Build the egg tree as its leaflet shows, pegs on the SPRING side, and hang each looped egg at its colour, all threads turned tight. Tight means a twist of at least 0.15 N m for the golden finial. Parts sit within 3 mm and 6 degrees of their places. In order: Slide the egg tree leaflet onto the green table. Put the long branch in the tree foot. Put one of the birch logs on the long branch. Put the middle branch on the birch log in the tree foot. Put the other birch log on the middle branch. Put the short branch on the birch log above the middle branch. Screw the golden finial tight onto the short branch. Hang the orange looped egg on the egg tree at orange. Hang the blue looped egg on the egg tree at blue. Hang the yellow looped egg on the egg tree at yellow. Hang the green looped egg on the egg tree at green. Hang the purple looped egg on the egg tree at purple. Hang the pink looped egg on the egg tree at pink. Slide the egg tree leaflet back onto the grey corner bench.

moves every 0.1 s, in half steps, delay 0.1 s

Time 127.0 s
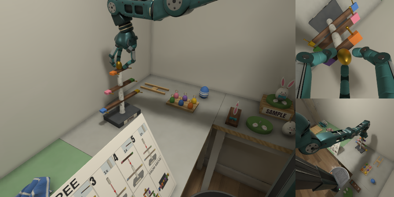C531 R466577452466594504406466505038t500472652i523513652m476514652e524509415

R499500504507394496500
R499500501504394496500
R497498500504396496500
R496498502506396497500
R496500502507394498500
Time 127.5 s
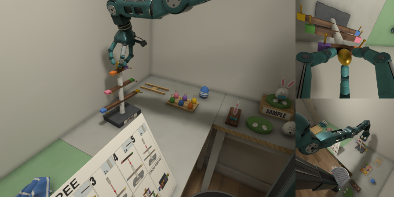C531 R466577452478595480443471423038t500472652i523513652m476514652e524508415

R496500502506394497500
R494500500506396497500
R494500500506394497500
R496502499506394497500
R497498500506396497500
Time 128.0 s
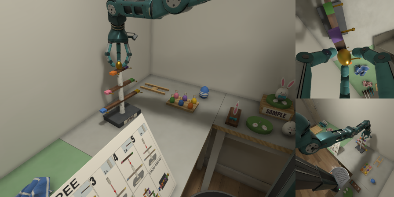C531 R466577452502597475523475406038t500472652i523513652m476514652e524508415

R499500499504404498500
R497500500503438500500
hold
R501500501
R501500501500500500500
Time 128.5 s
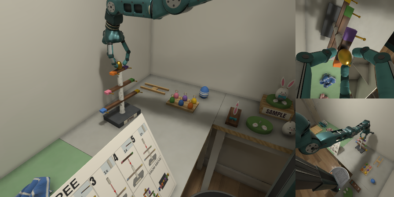C531 R465577452516597483570477432038t500472652i523513652m476514652e524508415

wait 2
Rt500502500i498499500m502499500
Rt500504500i496498500m504498500
Rt500504500
Rt500504500i496498500m504498500
Rt500504500i496498500m504498500
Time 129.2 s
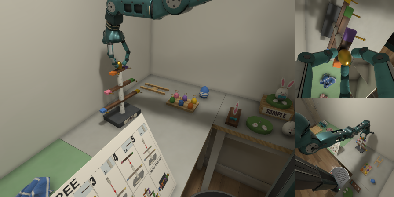C531 R466577452516597483570477432031t500476652i520512652m479512652e524508415

Rt500504500m504498500
Rt500501500i499499500m501499500
Rt500505498i492495496m508495496
Rt500511494i484491491m516491491
Rt500515492i480488488m520489488
hold
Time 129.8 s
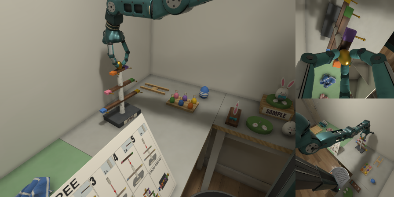C531 R466577452516597483570477432023t500480651i517510652m483510652e524508415

hold
R500498500500508500500t500513494
R501498501499544501500
R504500501494582503500
R504500501494600503500
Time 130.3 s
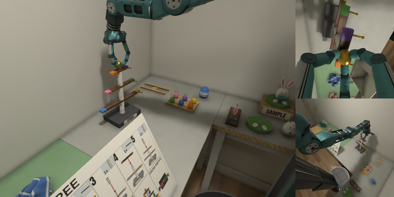C531 R466577452511597479554476419023t500480651i517510652m483510652e524509414

R503500500494606503500
R504500498496606502500
R504500498494606503500
R503500497494606503500
R503500497494606503500
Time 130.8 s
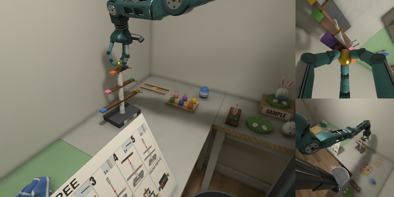C531 R466578452482596478456472415023t500480651i517510651m483510652e524509415

R501498496494604503500
R500500497494606503500
R498500496493606504500
R498498496495606506500
R497500497495606506500
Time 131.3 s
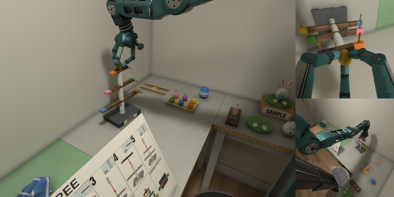C531 R467578451467594501406468489023t500480651i517510652m482510652e524509414

R497500497493606504500
R496498499493606504500
R496500499495606506500
R494500500495606506500
R494498500493606507500
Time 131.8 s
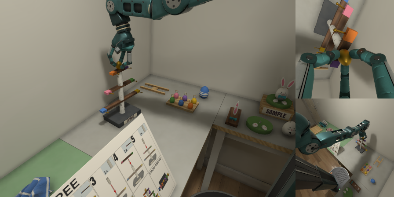C531 R466578451476594524433466566023t500480651i517510652m483510652e524508414

R494498500495606506500
R494500503495606506500
R494500503496606507500
R496498504496606507500
R496498504495606506500
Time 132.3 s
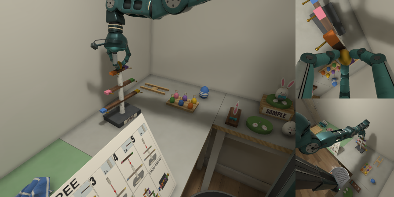C531 R466578451502595531518469593023t500480651i517510652m483510651e524508414

R497500506495606506500
R497500506497606506500
R497498506497608506500
R499500507496608504500
R499500507496606504500
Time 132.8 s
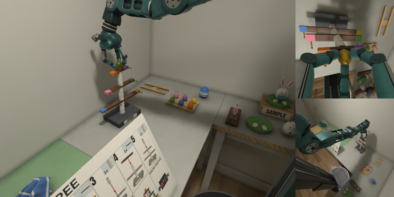C531 R466578451522596514589474538023t500480651i517510652m483510651e524508415

R500500506496606504500
R500500506497600506500
R502500504499564504500
hold
hold
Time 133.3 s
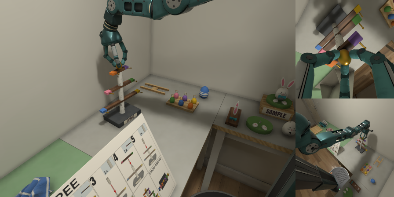C531 R466578452522597492591477466023t500480651i516509652m483510651e524508415

hold
Rt500507497i490494495m509495496
R500498500501494499500t500499500i499500500m501500500
R500500497503458497500i501500500m499500500
R501500496504418498500t500499500i501501500m499501500
R501500496504398498500t500498500i502501500m499501500
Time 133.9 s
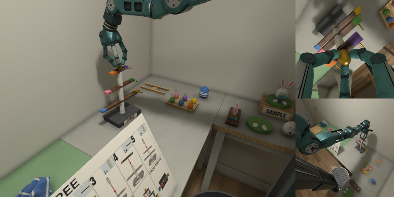C531 R466578452524597496594476477026t500478652i518510652m482511652e524508415

R501500496506394497500t500498500i502501500m498501500
R501500496506394497500t500497500i502501500m497502500
R503500497506394497500m498501500
R504500498504394496500i503502500m498501500
R504500498504394496500i503502500m498501500
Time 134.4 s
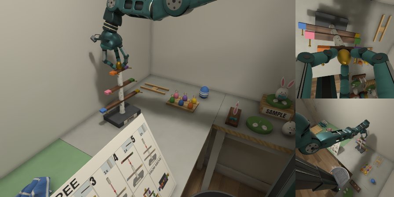C531 R466578451515596525566472570032t500474652i520512652m479512652e524509414

R504500498504394498500t500499500i503502500
R504500498506396497500
R506500500504396496500t500499501m499501501
R503498500504394496500
R504500501506394497500
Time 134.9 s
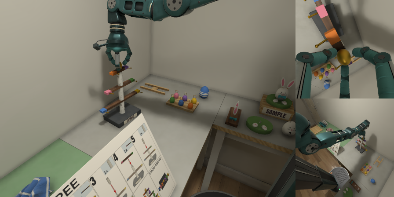C531 R466578451491594532488468594037t500473652i523513652m477513652e524509414

R503500503506394497500
R503500503506396497500
R501498501506396497500
R501500501507394496500
R500500503507394496500
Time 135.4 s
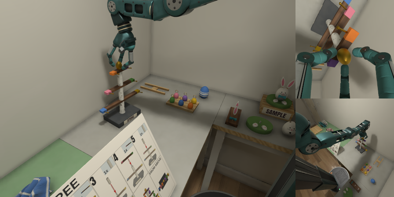C531 R466578452468594513412465533038t500473653i523514652m476514653e525510414

R499500501504394496500
R497500503504394496500
R497498503506394497500
R497498503506396497500
R499500501506396497500
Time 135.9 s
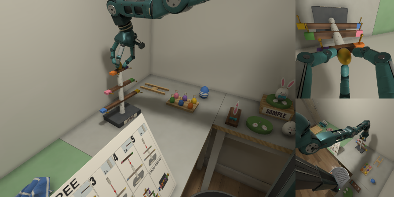C531 R466577452470595488419468451038t500473653i523514652m476514653e524508415

R496500502507394498500
R496502502506394497500
R494500500506394497500
R494498500506396497500
R496502499506396497500
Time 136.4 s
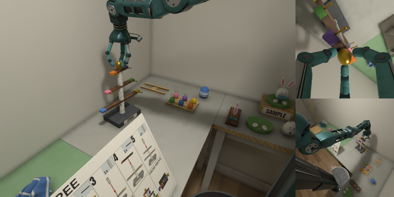C531 R466578452496596474504474404038t500473653i523514652m476514653e524508415

R496498499507394498500
R499500499506402497500
R499500501504438498500
hold
hold
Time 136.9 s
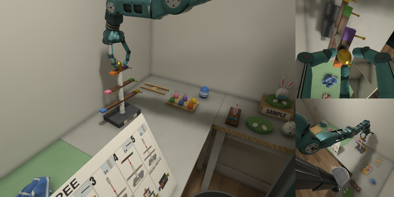C531 R465577452516597483569477431038t500473653i523514652m476514653e524508414

hold
Rt500503500i498499500m503498500
R501500499t500506500i496498500m505497500
hold
Rt500506500i496498500m505497500
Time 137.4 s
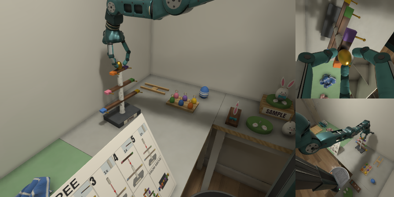C531 R466577452516597483570477432034t500475653i522513652m478513653e524509414

Rt500502500i496498500m504498500
Ri498499500m501499499
Rt500506497i494497497m507496496
Rt500512495i488493494m513492493
Rt500513494i487493493m514492492
Rm514492493
R501500499499506501500
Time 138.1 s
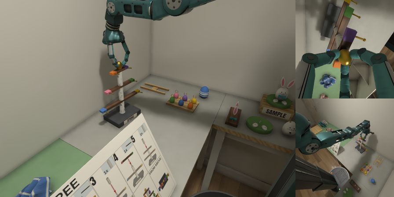C531 R466578452516597483569477432023t500480652i517510652m483510652e524509414

R503500500496542502500
R504500501496582502500
R504500501496602502500t500512494i487493493m514491492
R506500500494606503500t500514494i485491492m517490491
R504500498494606503500t500515493i483490491m519489490
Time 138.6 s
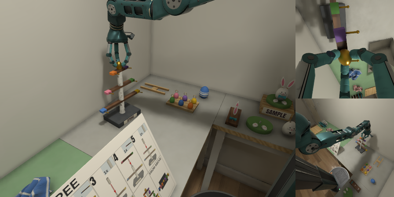C531 R466578452498597474511475404023t500480652i517510651m483510652e524509415

R504500498494606503500t500516492i483490490m519488488
R503500497494606503500
R501500496494606503500
R501500496494604503500
R500500494494606503500
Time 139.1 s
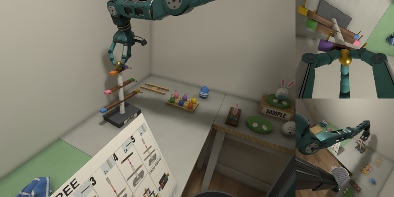C531 R467578452475595483434470431023t500481652i517510651m483510652e524509414

R500500494493606504500
R498500496493604504500
R496500496493604504500
R496500496495606506500
R494500497495606506500
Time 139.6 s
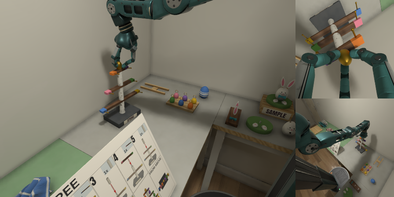C531 R467578451468594509407467517023t500481651i517510651m483510652e524508414

R494500497495606506500
R493500499495606506500
R493500502495606506500
R493500502493606507500
R494500503496606507500
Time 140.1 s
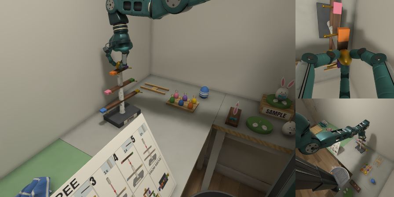C531 R466578451485594530463467587023t500481651i517510652m483510652e523508414

R493500504496606507500t500515494i482490490
R493500504495606506500
R495498506495608506500
R496500507497606506500
R496500507497606506500
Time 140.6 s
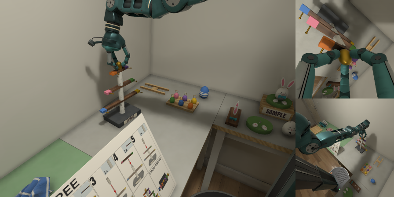C531 R466578451514596525560472575023t500481652i517510652m483510651e524507415

R499500507497608506500
R499500507496608504500
R500500508496606504500
R502500507497606503500
R502500507499598504500
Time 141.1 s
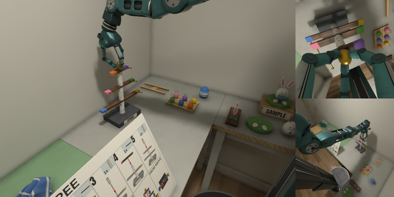C531 R465578451524597500597476492022t500480652i517510652m483510651e524508415

R502500504500562503500
R501500501501524501500m518489490
hold
hold
Rt500512495i486492493m514491493
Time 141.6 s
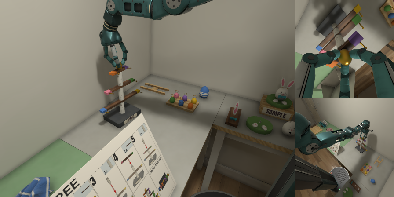C531 R465578452522597493591477465022t500481652i517510652m483510652e524509414

R503500500500492500500t500504499i495497498m505497498
R501500499501458499500t500499500i501500500m499500500
R503500497503420497500t500499500i501501500
R501502496506400497500t500498500i502501500m499501500
R501502496506396497500t500498500i502501500m498501500
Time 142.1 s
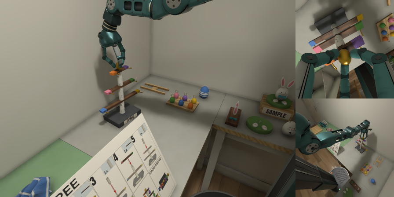C531 R466578452524597504597476502027t500478653i519511652m481511652e524508415

R504500496506396497500t500495499i504502500m496502500
R503498497504396498500t500495499i504502500m496503500
R503500497504396498500
R504500498504398496500t500499500
R504500498504398496500
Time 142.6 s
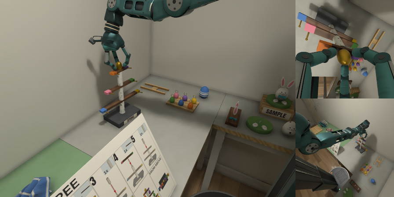C531 R466578451510596527553472580037t500472652i523513652m477513652e525510414

R503498500506398497500
R504500501506398497500
R504500501504398496500
R504498501504396496500
R503500500506396497500
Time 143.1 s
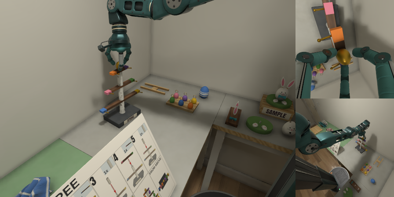C531 R466578452485594530466467588037t500473652i523513652m477514652e524509415

R503500500506398497500
R501500501506398497500
R500498503506398497500
R500500503506396497500
R500500503506396497500
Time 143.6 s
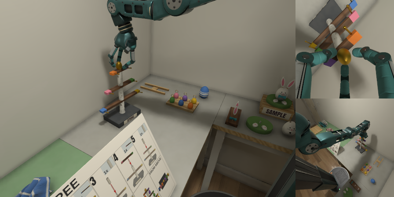C531 R466578452467594510409465522037t500473652i523513652m477514652e524509415

R500500503506398497500
R499500501507398496500
R499500501507398496500
R496500502506396497500
R496500502506398497500
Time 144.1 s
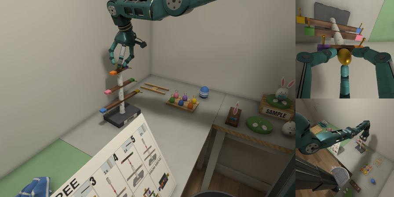C531 R466578452473595484429470436037t500473652i523513652m476514652e524509414

R497500503506398497500
R496500502506398497500
R496500502506398497500
R496500499506404497500
R497500500504438498500
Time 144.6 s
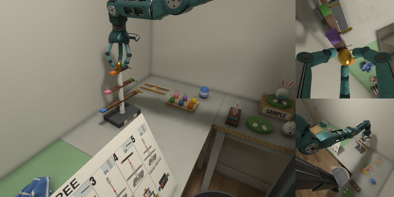C531 R466578452498597474510474404037t500473652i523513652m476514652e524508415

hold
hold
hold
Rt500504500i497498500m504498500
hold
R500498500t500504500
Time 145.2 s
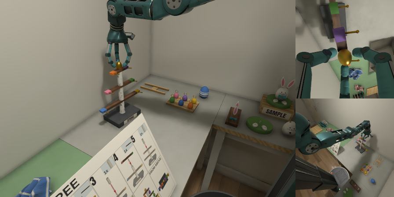C531 R466578452503597476527476407036t500473652i523513652m477513652e524509415

Rt500504500i497498500m504498500
Rt500504500i497498500m504498500
Rt500504500i497498500m504498500
Rt500501500i499500500m501499500
Rt500506497i492495496m508495496
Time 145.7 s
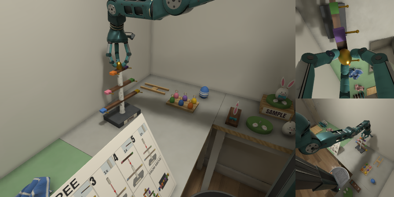C531 R466578452503597475527476407025t500479652i518510652m482510652e524509415

Rt500512494i485491492m516491491
Rt500516492i480489489m520488488
Rm519489489
hold
R503500500499522501500
R504500498496562502500
R506500500494592503500i482490490
R504500498494602503500
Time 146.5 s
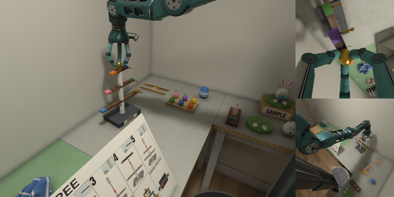C531 R466578452494596474499474403023t500480652i517510652m483510652e524509414

R506500497494604503500
R504500496494602503500
R501500496494602503500
R501500496494602503500
R500500494494602503500
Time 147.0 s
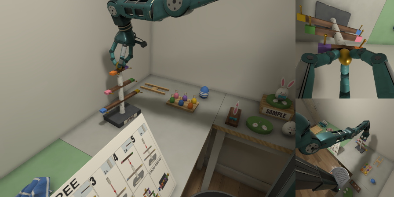C531 R467578452470595490417469454023t500481651i518510652m483510652e524510414

R498500496493604504500
R498500496493602504500
R496500496493602504500
R496500496493602504500
R494500497495604506500
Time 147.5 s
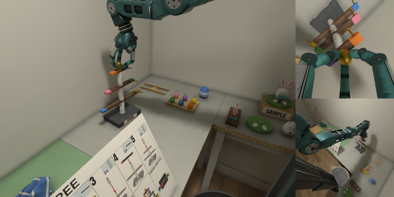C531 R467578451470594516415466542023t500481651i518510652m483510652e524508414

R493500499496604504500
R494500500496602504500
R493500502495602506500
R494500503495602506500
R494500503496604504500
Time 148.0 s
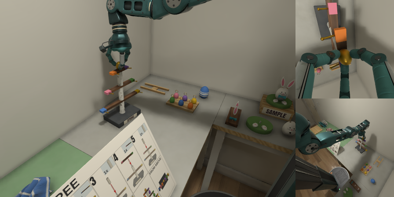C531 R466578451489595530477468592023t500481651i518510652m483510652e524508415

R493500504496604504500t500514494i481489488
R495500506496604504500
R495500506497602506500
R496500507497602506500
R497500506496604504500
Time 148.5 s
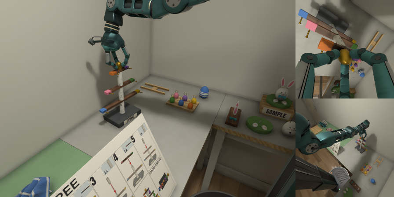C531 R466578451514596525563472573023t500480652i517510652m483510651e524508415

R499500507496604504500
R499500507497604503500
R500500506497604503500i483489490
R502500504497604503500
R502500504497582503500
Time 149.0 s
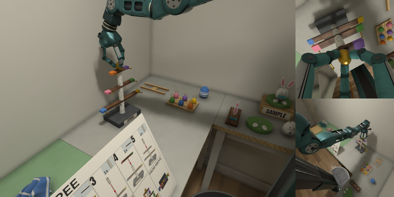C531 R465578452523597498596477483022t500480652i516509651m483510652e524509415

R501502501499542501500
hold
R500502500
R500502500
hold
